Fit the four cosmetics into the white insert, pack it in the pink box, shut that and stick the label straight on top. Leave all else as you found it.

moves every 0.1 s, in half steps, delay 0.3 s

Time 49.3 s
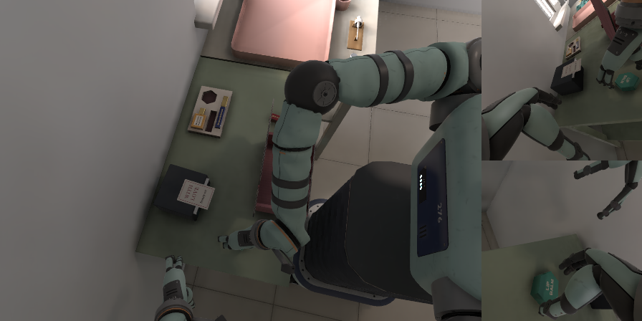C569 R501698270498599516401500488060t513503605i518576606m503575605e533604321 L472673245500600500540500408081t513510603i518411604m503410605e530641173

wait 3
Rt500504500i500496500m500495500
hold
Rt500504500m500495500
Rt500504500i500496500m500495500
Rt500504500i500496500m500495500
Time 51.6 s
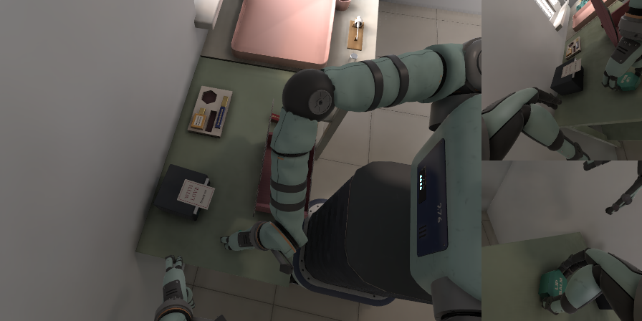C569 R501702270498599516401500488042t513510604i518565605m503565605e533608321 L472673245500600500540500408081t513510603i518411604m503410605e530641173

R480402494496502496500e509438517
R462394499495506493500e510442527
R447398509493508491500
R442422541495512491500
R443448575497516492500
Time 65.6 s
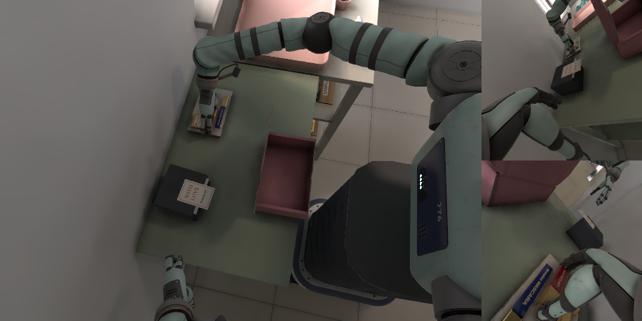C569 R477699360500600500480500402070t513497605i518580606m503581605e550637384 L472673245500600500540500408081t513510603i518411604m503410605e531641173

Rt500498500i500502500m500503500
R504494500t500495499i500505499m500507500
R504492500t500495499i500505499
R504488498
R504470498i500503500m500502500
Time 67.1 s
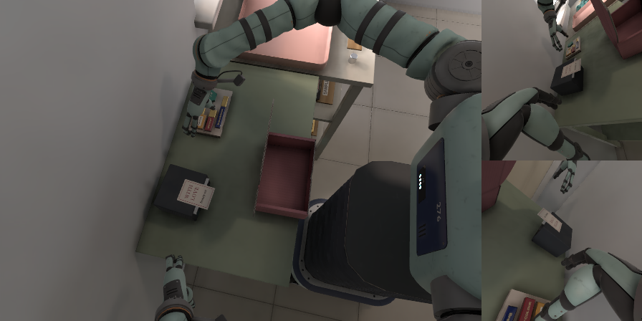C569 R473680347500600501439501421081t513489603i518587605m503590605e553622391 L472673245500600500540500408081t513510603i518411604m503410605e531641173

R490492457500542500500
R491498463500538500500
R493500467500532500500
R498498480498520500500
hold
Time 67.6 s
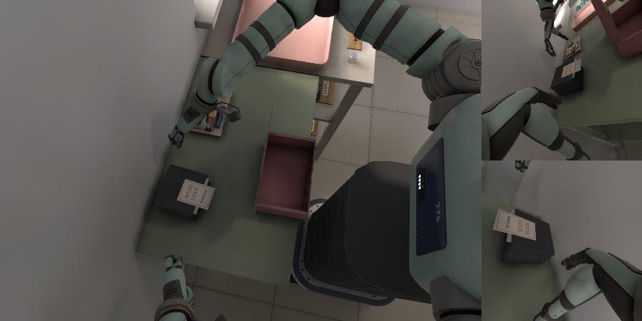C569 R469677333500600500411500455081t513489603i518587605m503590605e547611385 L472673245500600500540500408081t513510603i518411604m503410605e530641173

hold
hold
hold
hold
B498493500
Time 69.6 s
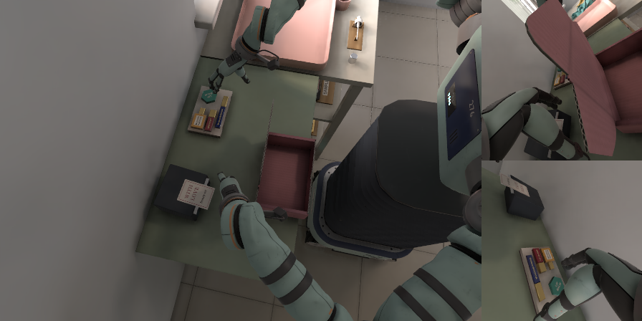C569 R493678376500600500405500469081t513489603i518587605m503590605e569610427 L497673292500600500540500408081t513510603i518411604m503410605e556641219

hold
hold
hold
hold
R477514486500522500500
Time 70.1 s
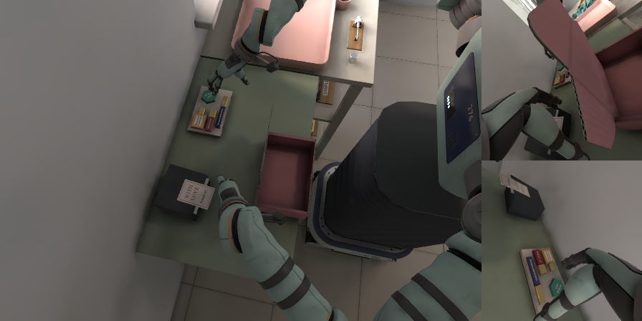C569 R493677375500600500405500469081t513489603i518587605m503590605e569610427 L497673291500600500540500408081t513510603i518411604m503410605e556641218

R454532476500544500500
R437542468500558500500
R431544464500562502500
R448546471502548502500
R471544483502530502500
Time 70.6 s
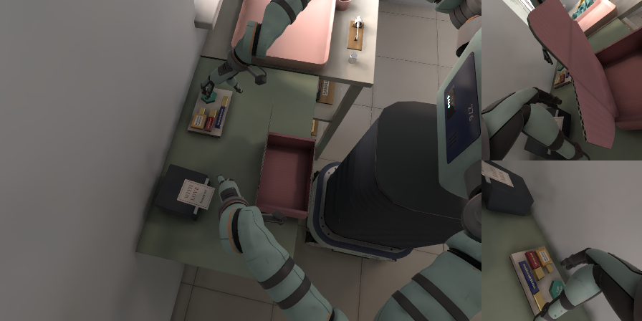C569 R484684370501600500400501496081t513489603i518587605m503590605e562614415 L497673291500600500540500408081t513510603i518411604m503410605e556641218

R490526495502514504500
R500506500
hold
hold
hold
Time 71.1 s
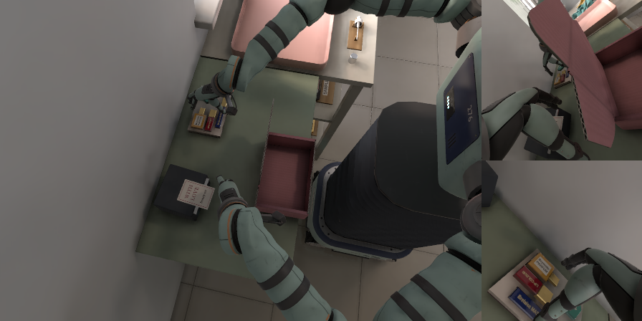C569 R476693366500600500402500521081t513489603i518587605m503590605e557622400 L497673291500600500540500408081t513510603i518411604m503410605e556641218

Rt500498499i500505498m500502499
Rt500491496i500513494m500507496
Rt500485491i500518490m500514492
Rt499483488i500518488m500517488
Rt499487490i500514489
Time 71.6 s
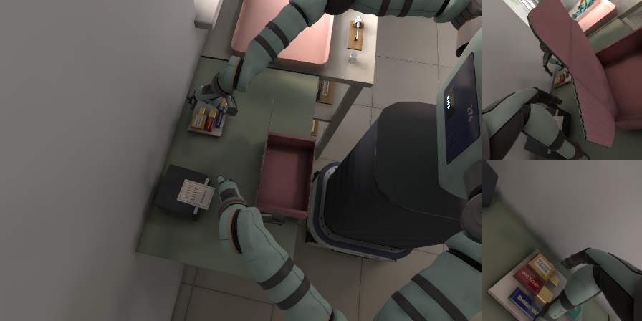C569 R475693366500600501402500521081t513487602i518591604m503592604e557623400 L497673291500600500540500408081t513510603i518411604m503410605e556641218

Rt499493493i500509492m500509492
Ri500506493
hold
R504498502t501500500i500496501m500499501
R502510502t501504504i500494504m500496504
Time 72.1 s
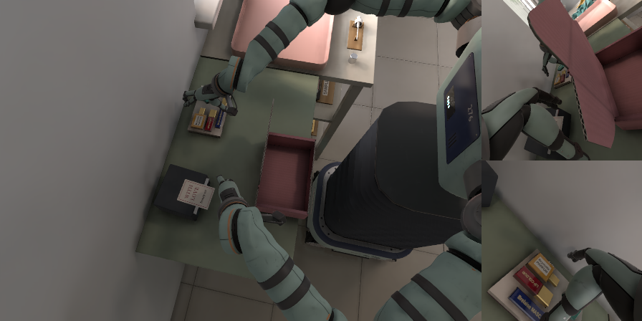C569 R475693366500600501402500521081t512470590i518607594m503609592e557623400 L497673291500600500540500408081t513510603i518411604m503410605e556641218

R502524502
R502532500t501504504m500495504
R502532500
R502530502t500502502
R504528502t500499499i500499500
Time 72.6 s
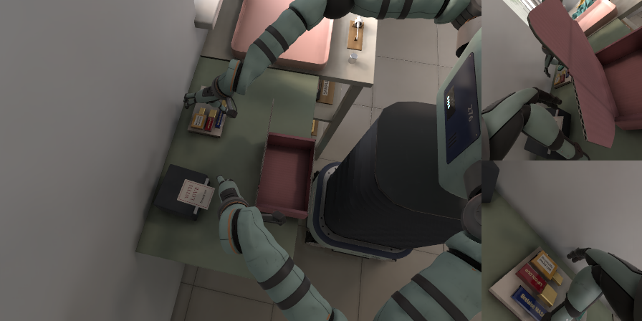C569 R475698366500600500402500521081t513473593i517604595m503606595e557626398 L497673291500600500540500408081t513510603i518411604m503410605e556641218

R504518500t500502501i500496502m500498501
Rt500501501i501500500m500500501
Rt500503501i500498501m500499500
Rt500499500i500502499m500501500
Rt500500499
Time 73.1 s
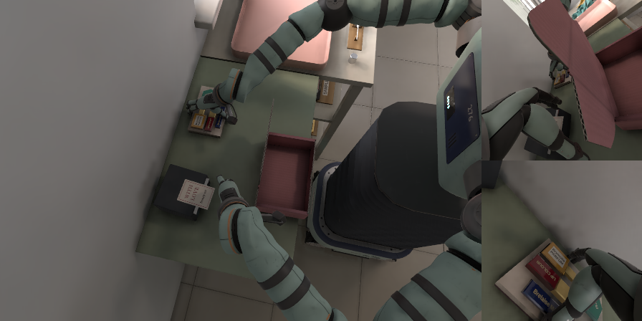C569 R475705366500600500402500521081t513475594i517601596m503603596e558631396 L497673291500600500540500408081t513510603i518411604m503410605e556641218

R504496502
hold
R506496505t500499500m500499500
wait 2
Rt500501501
Rt500501500
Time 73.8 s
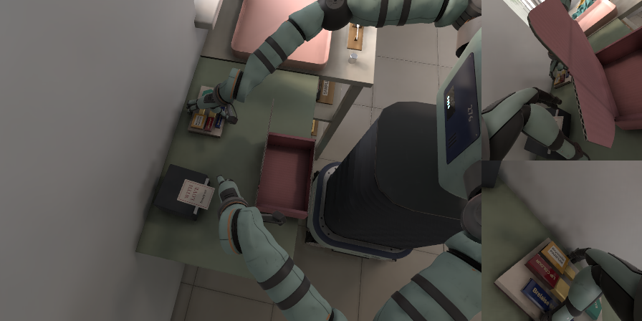C569 R475705366500600501402500521081t513475594i518603596m503604597e558631396 L497673291500600500540500408081t513510603i518411604m503410605e556641218

Rt500504502i500495503m500496503
Rt500505503i500494504
Rt500503502m500495503
Rt500499500i500495503m500495503
Rt500496498i501500500m500495503
Rm500496503
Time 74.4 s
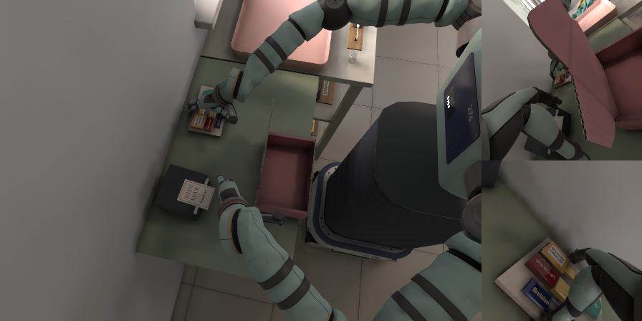C569 R475705366500600501402500521081t513478597i518598599m503600599e558631396 L497673291500600500540500408081t513510603i518411604m503410605e556641218

Ri500501499m500496503
R506496501t500502501i500498501m500500499
Rt500508504i499494503m500498500
Rt500514506i499490504m500495500
Rt500515506i499489504m500494501
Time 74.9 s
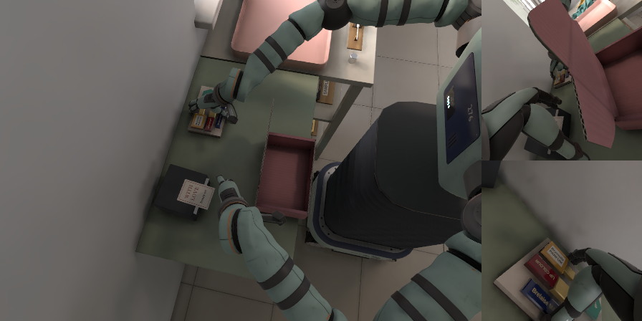C569 R475704366500600501402499521081t513475595i518598599m503596602e558631396 L497673291500600500540500408081t513510603i518411604m503410605e556641218

Ri500488504m500493502
Rt500513505m500493502
Ri500489504
hold
hold
hold
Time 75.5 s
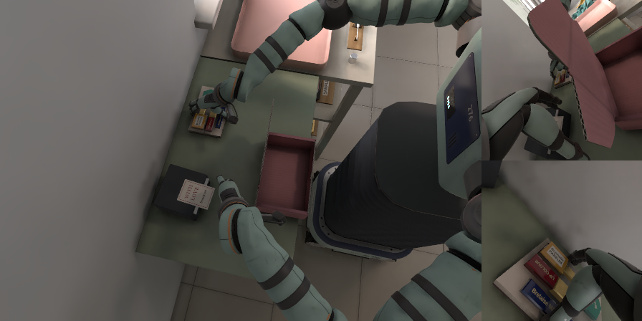C569 R475704366500600501402499521081t513481599i518594601m503594602e558631397 L497673291500600500540500408081t513510603i518411604m503410605e556641218

R504474502e496484500 L507484470t500496501i500504501m500504500
R504448500e495464510 L510470437t500490501i500510501m500510500
R512422497e498450522 L514458411t500489501i500512501m500512500
R522406496e501442530 L517454399t500487500i500512500m500512500
R531392495e505430533 L514458413t500489500i500511500m500512500
R539388493e509426531 L509470439t500489500i500511500m500512500
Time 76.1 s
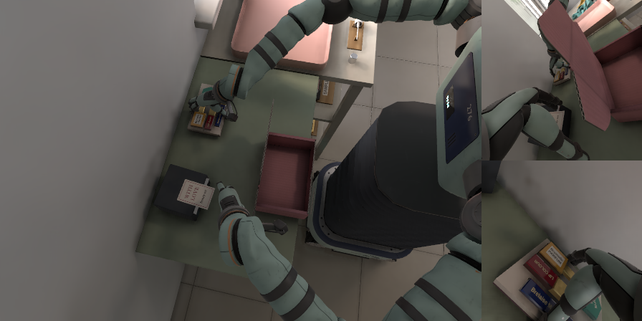C569 R475700366500600501402499521081t513482599i518595601m503594603e557626398 L497671284500600500540500408079t513507604i518415605m503414605e559638214

R541384494e514422527 L505484468t500487500i500511500m500512500
R539382493t499510503i499488504m500493502 Lt500497500i500500499m500501500
R541384492 Lt500494500i500502500m500501500
R543382490 L504496500t500499500i500504500m500504500
R549386486 Lt500496500i500505500m500505500
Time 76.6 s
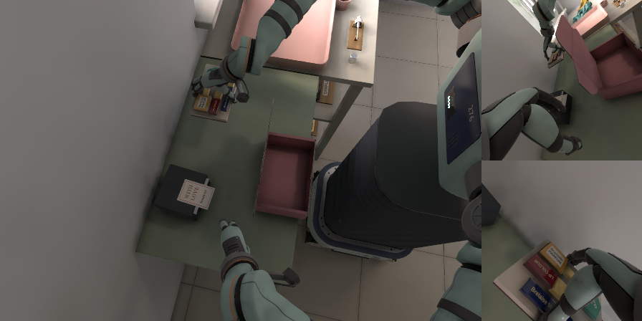C569 R484669364499600501402499521081t513482600i518595601m503594603e561602409 L500662264500600501540501408040t513487605i518435606m504434605e569629205

R560392479 Lt500496500i500505500m500505500
R573410468500498498500 Li500502500m500501500
R586428457 Lt500492498i500505499m500502499
R595452448e525442486 Lt500499500i500501500m500501500
R601472443500498498500t498509503i500487504
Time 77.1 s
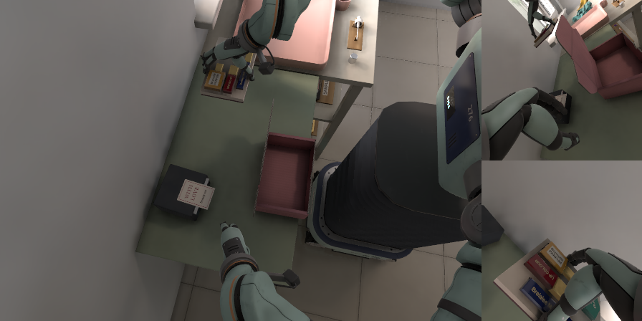C569 R498640359499600500402499521081t513482599i518595601m503594603e568584413 L500662264500600500540500408033t513483605i518438605m504438605e569629205

R604484439
R604492437498496498500 Li500499500
R600502435
R594514434500498500500
R576538431500498500500
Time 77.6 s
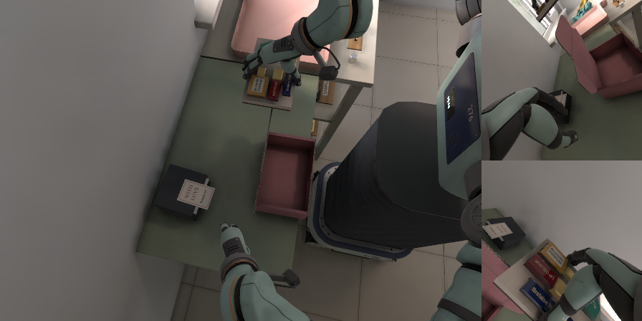C569 R521632346500600501402499519081t513482599i518594601m503593603e574572409 L500662264500600500540500408029t513481605i518440605m504439605e569629205

R552560430
R522578438500498498500
R499588446
R490592451
R486592455
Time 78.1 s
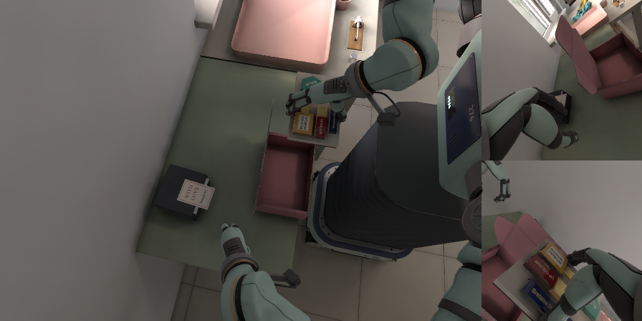C569 R543643325499600501402499517081t513482599i518594601m503593603e571568386 L500662264500600500540500408030t513482605i518439605m504439605e569629205

R484590458
R483586464
R480574480
R476562494e479568492
R478550502e482558504
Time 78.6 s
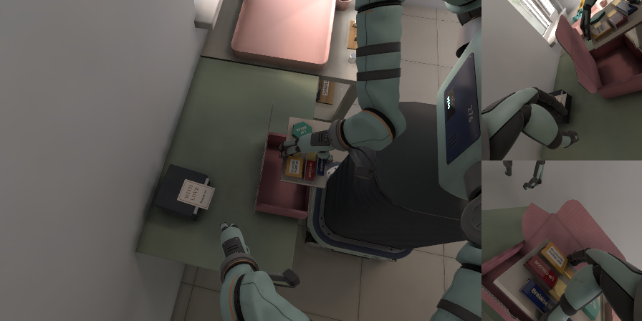C569 R539666313500600501401500517081t513482599i518594601m503593603e563582372 L500662264500600500540500408030t513482605i518439605m504439605e569629205

R481538506e490538501
R490518505t499509502m500493501e494524503
R498502502e498510502
hold
hold
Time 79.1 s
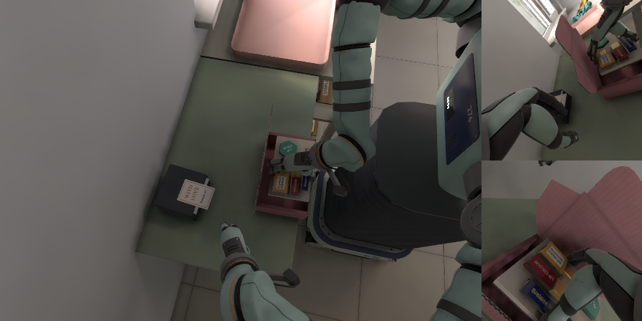C569 R533684311500600501401500517081t513482599i518594601m503593603e559597368 L500662264500600500540500408030t513482605i518439605m504439605e569629205

L502498502
hold
hold
R500496502 L502496504
hold
